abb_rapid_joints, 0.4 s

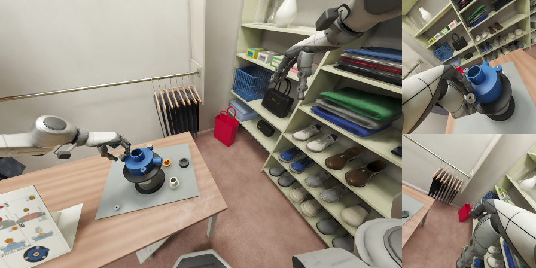R joints 64 84 -17 112 -94 100 -138, 500 -323 527, 0 0 -100, 100 0 0, 104, tips 9 -10 133, 25 112 135, 7 113 135, -11 113 131. L joints 88 86 -117 107 -31 24 110, 547 287 232, 0 -9 -100, -52 85 -7, 29, tips 15 -29 134, 26 -73 135, 7 -73 135, -11 -44 71. Torso joints 765. Base. Camera 138 -11 700, 73 -10 -68, -13 -99 0
T_ROB_R: MoveAbsJ [63.6,84.3,-17.0,112.5,-93.7,99.8,-138.1], vmax, fine, tool0;
T_ROB_R: g_MoveTo 103.7;
T_ROB_R: Set_thumb [8.8,-10.0,133.1];
T_ROB_R: Set_index [24.9,112.2,134.9];
T_ROB_R: Set_middle [6.5,112.7,135.3];
T_ROB_R: Set_ring [-11.4,113.1,131.3];
T_ROB_L: MoveAbsJ [87.9,85.9,-117.0,107.3,-30.6,23.8,110.1], vmax, fine, tool0;
T_ROB_L: g_MoveTo 28.5;
T_ROB_L: Set_thumb [14.9,-28.5,134.2];
T_ROB_L: Set_index [25.7,-73.0,135.4];
T_ROB_L: Set_middle [6.9,-73.5,135.1];
T_ROB_L: Set_ring [-10.6,-43.5,71.3];
Set_torso [765.4];
Set_base [0.0,0.0,0.0];

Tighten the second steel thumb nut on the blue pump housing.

T_ROB_L: MoveAbsJ [84.6,84.5,-112.8,103.8,-28.4,31.9,100.2], vmax, fine, tool0;
T_ROB_L: g_MoveTo 18.2;
T_ROB_L: Set_thumb [15.9,-33.5,134.2];
T_ROB_L: Set_index [25.8,-67.0,135.5];
T_ROB_L: Set_middle [6.9,-68.5,135.1];
T_ROB_L: Set_ring [-10.6,-43.5,70.9];
